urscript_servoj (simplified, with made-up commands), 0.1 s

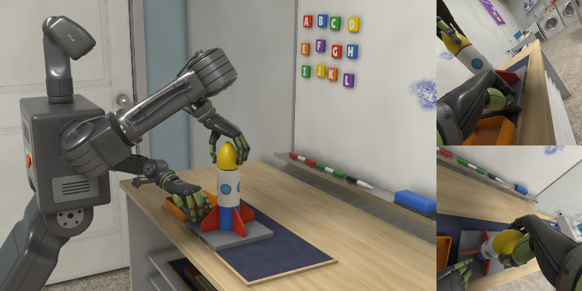R joints 124 19 -111 111 -97 87 -63, 458 -64 236, 1 0 -100, 88 -48 1, 58, tips 15 10 125, 21 83 125, 4 83 126, -12 76 122, -27 78 109. L joints 34 47 -63 119 66 -25 -18, 377 4 40, 19 -47 -86, -29 81 -51, 0, tips 14 -47 122, 22 -53 126, 4 -50 125, -12 -47 122, -28 -90 109. Torso joints 425. Base. Camera -183 -1321 643, 42 87 -25, 90 -44 -1
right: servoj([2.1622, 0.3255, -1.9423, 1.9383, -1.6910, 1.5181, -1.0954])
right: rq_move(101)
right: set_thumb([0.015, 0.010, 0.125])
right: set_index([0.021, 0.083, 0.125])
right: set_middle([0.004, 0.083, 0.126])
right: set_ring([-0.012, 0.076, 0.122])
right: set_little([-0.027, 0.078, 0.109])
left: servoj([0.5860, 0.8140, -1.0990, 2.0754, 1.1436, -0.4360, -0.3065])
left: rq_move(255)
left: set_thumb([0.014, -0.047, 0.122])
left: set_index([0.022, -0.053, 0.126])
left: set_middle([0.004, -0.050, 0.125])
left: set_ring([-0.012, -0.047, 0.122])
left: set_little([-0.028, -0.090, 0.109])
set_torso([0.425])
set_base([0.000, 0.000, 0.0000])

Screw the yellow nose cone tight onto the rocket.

right: servoj([2.1412, 0.1583, -1.9683, 1.7155, -1.4781, 1.7248, -0.7540])
right: rq_move(139)
right: set_thumb([0.015, 0.024, 0.124])
right: set_index([0.020, 0.073, 0.124])
right: set_middle([0.004, 0.076, 0.124])
right: set_ring([-0.012, 0.074, 0.122])
left: servoj([0.5817, 0.8087, -1.1107, 2.0573, 1.1465, -0.4333, -0.3203])
left: rq_move(253)
left: set_thumb([0.015, -0.047, 0.122])
left: set_index([0.021, -0.043, 0.123])
left: set_middle([0.004, -0.047, 0.124])
set_torso([0.427])
set_base([0.000, 0.000, 0.0006])
